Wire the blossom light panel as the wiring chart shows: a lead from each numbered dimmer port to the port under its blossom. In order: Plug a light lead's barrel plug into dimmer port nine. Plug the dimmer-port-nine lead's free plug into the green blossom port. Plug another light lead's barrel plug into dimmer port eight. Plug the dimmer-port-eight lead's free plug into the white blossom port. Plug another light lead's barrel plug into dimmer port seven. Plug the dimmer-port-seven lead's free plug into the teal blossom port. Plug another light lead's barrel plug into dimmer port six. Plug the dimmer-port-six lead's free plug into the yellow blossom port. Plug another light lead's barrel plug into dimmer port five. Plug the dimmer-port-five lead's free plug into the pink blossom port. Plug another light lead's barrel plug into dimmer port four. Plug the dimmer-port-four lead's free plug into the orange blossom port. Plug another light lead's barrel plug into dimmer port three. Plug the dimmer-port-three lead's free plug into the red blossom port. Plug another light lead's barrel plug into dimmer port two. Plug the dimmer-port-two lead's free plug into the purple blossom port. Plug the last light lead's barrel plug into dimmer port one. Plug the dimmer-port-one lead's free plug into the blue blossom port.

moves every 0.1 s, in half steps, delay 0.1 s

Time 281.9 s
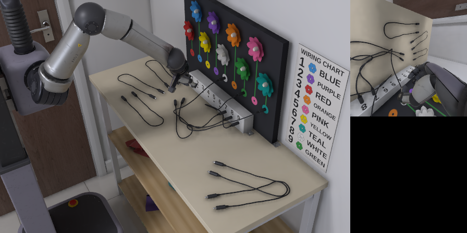C538 R499717568563575520441529575013t515521591i514558592m506537562r492534555e434630524

R478548580520454517500
R479550584519452520500e565574520
R477552584519452522500
R477552584517452522500
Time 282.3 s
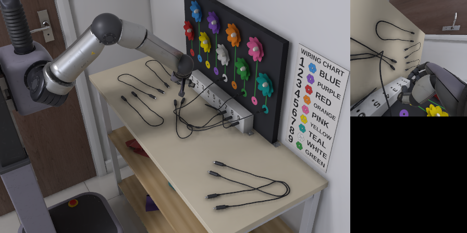C538 R496726582545578543420514558013t515521591i514558592m506537562r492534555e445642527

R479552582515452522500
R481556571511460519500
R483560557508468515500
R489562536505480509500
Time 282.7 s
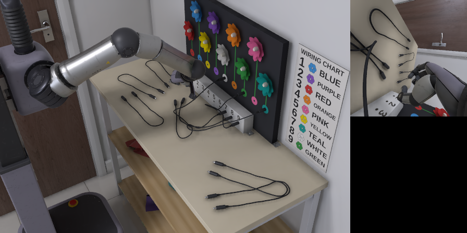C538 R492736596521578558407499536013t515521591i514558592m506537562r492534555e453658537

R492562519503490506500
R495550509502496502500
R496538503
R496520501
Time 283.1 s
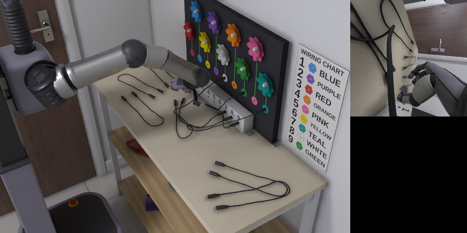C538 R490746600514578561404495529013t515521591i514558592m506537562r492534555e455668541

hold
R498500500
hold
hold
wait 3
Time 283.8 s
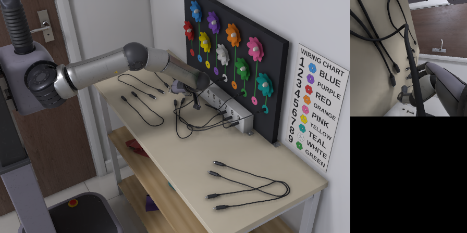C538 R490748600514577562404495529013t515521591i514558592m506537562r492534555e455669541

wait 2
R501496496497500496500t499497500i499503500
R505496489497500490500t498489501i498511500
R506494487496500486500t498486506i498519509
R508494485496500484500t499484511i499517513
R508494485496500484500t500485511
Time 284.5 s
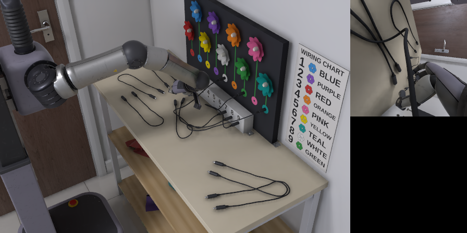C538 R492747597519578560404502529036t513508597i512576601m506537562r492534555e455666540

R508494485494500483500t500490507i501505504
R508494485494500485500
R508494487494498485500i500501500
R508494487496500484500e492478501
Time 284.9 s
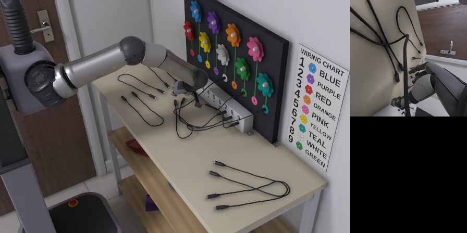C538 R494747595527577558405512528049t513498604i513581605m506537562r492534555e454662539

R508496487496500484500e492480503
R505504489
R501516496
R500526498
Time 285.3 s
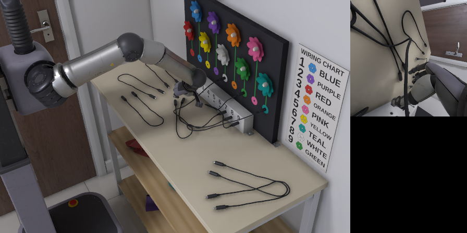C538 R496747593532576556406519528048t513498604i513581605m506537562r492534555e453660540

R498528500
R496526501
R496520501
R498514500
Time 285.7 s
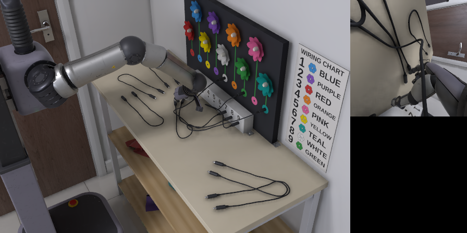C538 R495752593532576556406519528048t513498604i513581605m506537562r492534555e454664540

R498508502
R492504503
R487500506
R479498507
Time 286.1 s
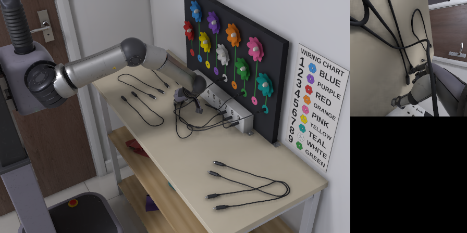C538 R495754593532576556406518528048t513498604i512580605m506537562r492534555e454664541

R475498507
R471498508
R473500508
R477498507
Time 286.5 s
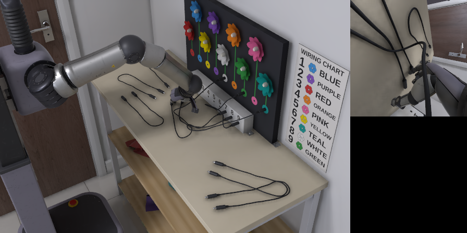C538 R491754594532576556406518528048t513498604i512580605m506537562r492534555e453662541

R483498506
Ri501501500
hold
hold
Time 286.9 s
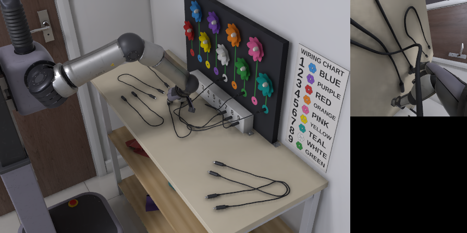C538 R489753595532576556406519528048t513498604i513580605m506537562r492534555e453660541

hold
hold
R498492500t500504496i500494492
R498484500t500510490i500488487
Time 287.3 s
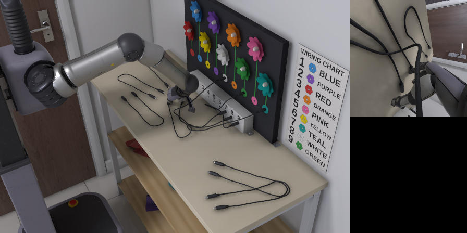C538 R489753595532576556406518528046t513499604i513578603m506537562r492534555e453660541

R498472502t500511487i500490488
R499464504t501510490i501491494
R502466512504500512500t501509495i501490498
R507474519507500525500t501510498i501494499
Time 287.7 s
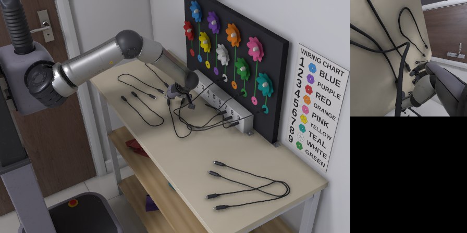C538 R489748595531576557406517528025t514513591i514564592m506537562r492534555e452657541

R509490525511500535500t500505500i500495500
R511504525511500535500t500502500i501496500
R506508517507500525500i500497500
Rt500501500
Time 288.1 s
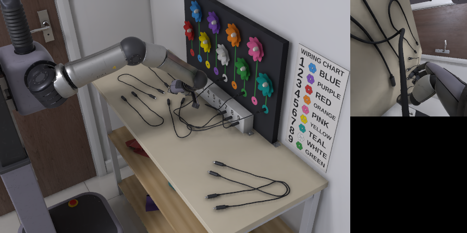C538 R490748599515578561404497529017t514518591i514558591m506537562r492534555e455668543

Rt500504500
Rt500503499i501496499m500500499
Ri500499500m499500500
Rt500503499i500497499r500500499
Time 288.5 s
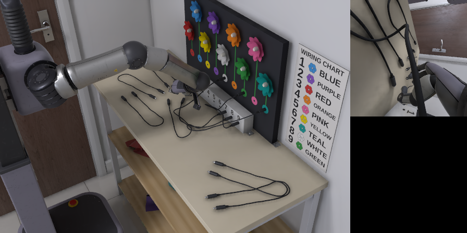C538 R490748600514578561404495529012t514521590i515556591m505537562r492534555e455669543

Rt500501500i499502500r500499500
Ri500502501r500500501
Rr500500501
Rt500499500
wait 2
R498512502
R498526502
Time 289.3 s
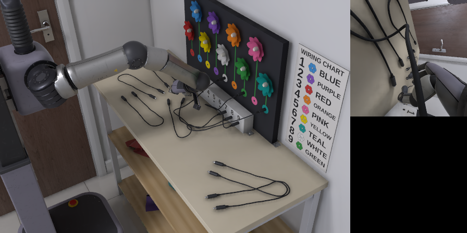C538 R490748600514578561404495529013t514522590i515557592m505537562r492534556e455669543

R496538503
R498538502
R498534500
R498526500
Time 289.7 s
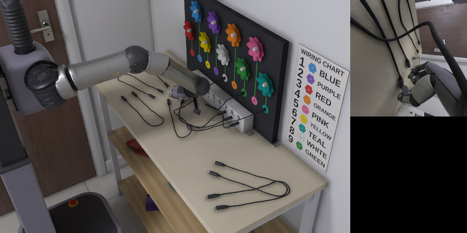C538 R490755600514578561404495528013t514522590i515557592m505537562r492534556e456675544

R496518501e505518493
R496512501e503512496
Re504508497
R498502500500500500500
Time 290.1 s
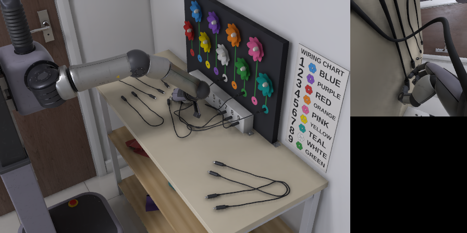C538 R490758600514577562404495529013t513522590i514558592m505537562r492534556e456677543

hold
Rt502499501
hold
Rt501503501i500495500
Rt501504501
Ri500495500
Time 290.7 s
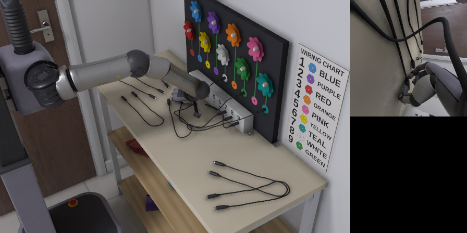C538 R490758600514577562404495529009t513524590i514555592m505537562r492534556e456677543

Ri501494500
Rt501502500
Rt501502500i501494500
Rt501502500i501494500
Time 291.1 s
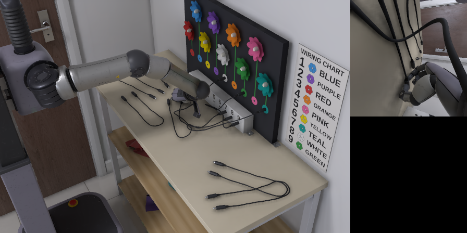C538 R490758600514577562404495529004t514527590i515550592m505537562r492534556e456677543

Rt501503500
Rt500500499i500498498r500500499
Rt501504497i501495496m501500498r500500498
Rt502508495i502491494m501500497r500500497
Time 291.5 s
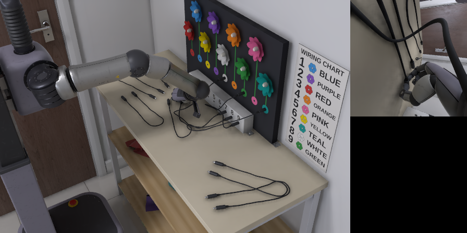C538 R490758600514577562404495529003t514527590i515548591m505537562r492534555e456677544

Rt502509496i502491495
Rt501509496i501490495m500500497r500500498
Rr500500498
Rm500500497r500500498
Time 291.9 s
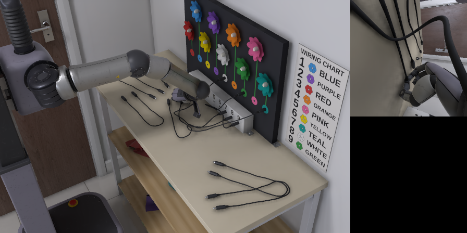C538 R490758600514577562404495529002t514528589i515548591m506537558r492534552e456677544

Rr500500498
R498500500
R498494500m500500498r500500498
R498484500
R498464500t501508497i501491496m500500498r500501498
R496440499t501505498i501494497m500501498
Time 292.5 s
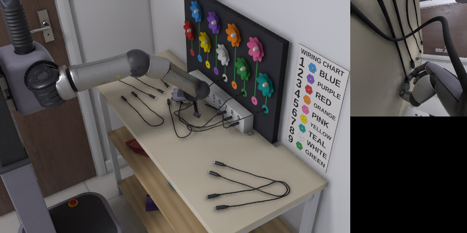C538 R490756600514578562404495529002t514527590i515548591m506537555r492534549e456675543

R489416493t501504499i501495498
R482396486500502498500r500501499
R466378474500504498500i501496498e468380460
R457370461497510496500t500505498i501495498e454366444
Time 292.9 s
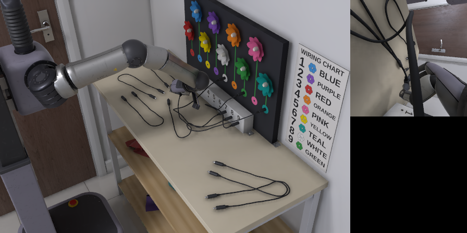C538 R489742598515577561405495529003t515527590i515547592m506538553r492535548e453659540

R467388446495520491500t500506497i501494497r500501499e445374435
R487420435492534483500t501507497i501493496
R514458423487546476500t501508496i501492495
R534482419482556472500t501509496
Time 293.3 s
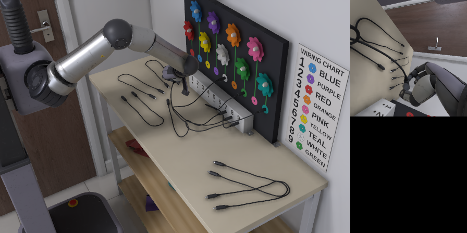C538 R485724588529578556410503543003t514527590i515547592m506538553r492536547e443639529

R543494416478560473500t501510495i502491494
R547502417476562473500
R548516425477556477500t501512495i502489494e476478485
R548536437477550481500e499500492
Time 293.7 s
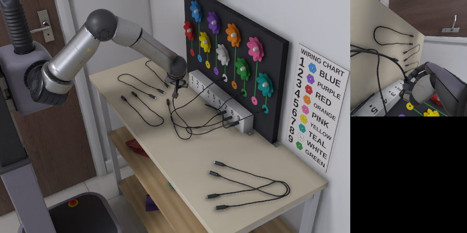C538 R494723573558576531432523570003t514527590i516547592m506538553r492536546e436632524

R551576461482538486500
R554610485487526492500
R562616510491516495500
R568598527
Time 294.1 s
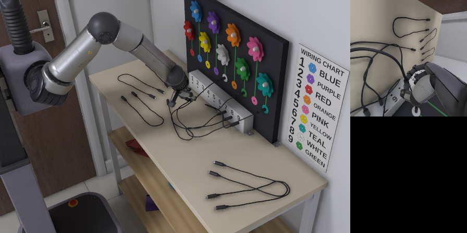C538 R504737566568573509451535580001t513529590i518547593m506538553r492536546e445641525

R570568537498504498500
R566544540
R551526536
R536516525
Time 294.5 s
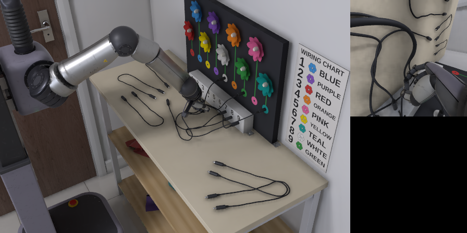C538 R516749571568573505454537581001t513529590i519547593m506538553r492536546e451654535

R518508516
R507502507t502507497i498491495
Rt502504498i498493496
Rt502505498
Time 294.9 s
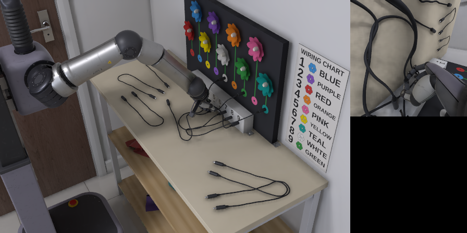C538 R519751574568573506454537580002t513528590i515548593m506538553r492536546e452657537

R498498500500500498500
R498498500
hold
hold
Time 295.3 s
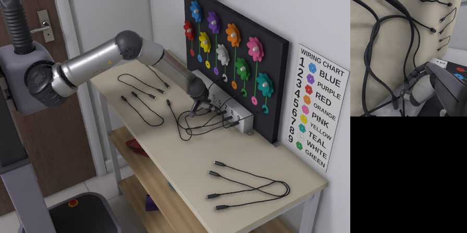C538 R520751574569572506454537580002t514528591i515547593m506538553r492536546e452657537

R501494506498502502500
R505492507497502504500
R507494509497502504500
R507496507
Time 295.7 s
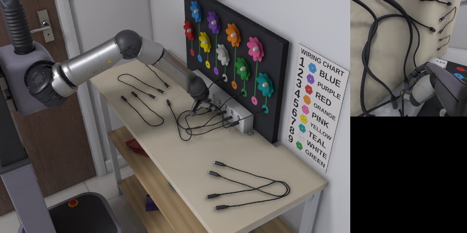C538 R520750574568573504454538580002t514528591i515547593m506538553r492536546e452657540

R505498505
R504498503
R503498504
R501496504
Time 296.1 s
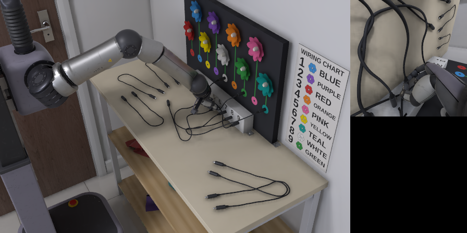C538 R521751575567574504454538580003t514527591i515547593m506538553r492536546e452658541

R501496504
hold
Rt501507497
Rt501508497i502492496
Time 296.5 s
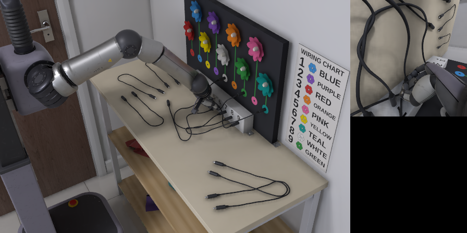C538 R522750575567574504454538580003t514527591i515547593m506538553r492536546e452658542

Rt501509496i502491495
Rt501512495i502488493r500500501
Rt501512494
hold
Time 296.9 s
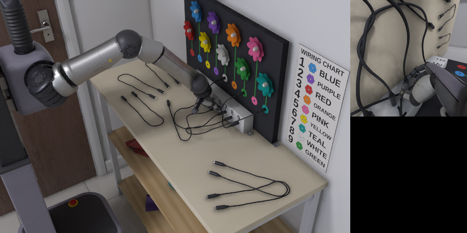C538 R522750575567574504454538580002t515527591i517547593m506538553r492536547e452658542

R501498504t502514493i502487491
R503496504t501512495i501488493r500500499
R506496503t501514493i502487491
R510496503t501516492i503485490
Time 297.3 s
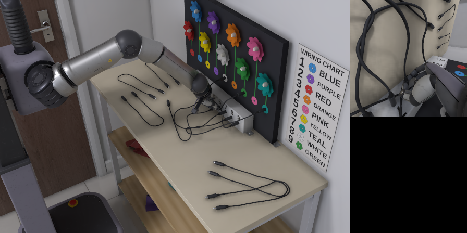C538 R522750576567574504454537580002t515527591i516547593m506538553r492536547e452658542

R512498502t502518490i504483488
R514498502t502520488i504482486
R515498504t502521487i504480485
R515498506
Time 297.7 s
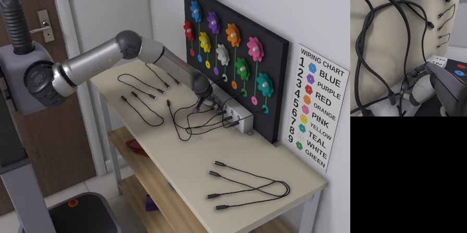C538 R523750576567574504453537580002t515527591i515547593m506538553r492536546e452660543

R515498508
R515498510e504510499
R517496510
R517494508
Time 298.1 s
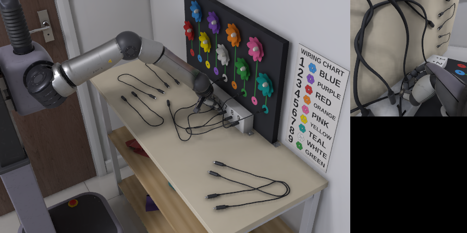C538 R524750576567574504453537580002t516528591i516547593m506538553r492536546e452661543

hold
R517494504
hold
hold
